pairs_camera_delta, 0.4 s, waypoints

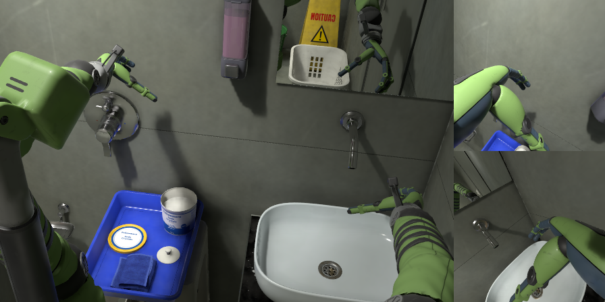R 344 120 1212, -40 7 91, 89 -22 41, 118, tips 15 -28 141, 23 110 144, 6 110 144. L -209 -168 1274, 58 23 78, 52 63 -57, 118, tips 15 27 141, 23 -110 144, 6 -110 144. Camera 1877, 4 -80 -59

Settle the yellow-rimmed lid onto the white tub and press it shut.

R: position x=+1 y=-31 z=-23 | L: position x=+2 y=-32 z=-23 rotation rx=+0.1 ry=+0.0 rz=-0.1
